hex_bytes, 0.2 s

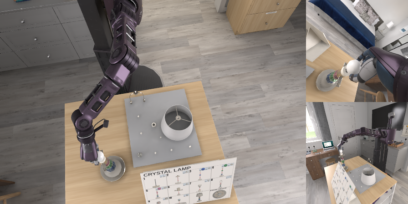R -252 918 187, 1 100 0, 9 0 -100, 24, tips 11 14 104, 13 65 105, 5 36 59, -8 34 53, -17 33 48. Base. Camera 1248, -3 91 42, 100 3 0

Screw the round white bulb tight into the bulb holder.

7FB7FC8007EF801CB7E3C8008008007F67EC8008008007EE7FA8007ED7FB8007EE800800800
